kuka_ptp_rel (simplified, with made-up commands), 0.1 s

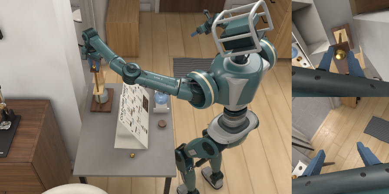R joints 52 52 -40 117 -132 87 41, 533 -250 328, 64 5 -77, 9 -100 0, 76. L joints 99 44 -84 38 -96 103 107, 573 481 373, 0 0 -100, 92 39 0, 34. Torso joints 421. Base. Camera -552 974 1450, 54 -41 -74, -59 -81 2

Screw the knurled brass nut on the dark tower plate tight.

L: PTP_REL {A1 0.01, A2 -0.05, A3 -0.01, A4 -0.11, A5 -0.01, A6 0.00, A7 -0.06}
L: GRIP(1.3)
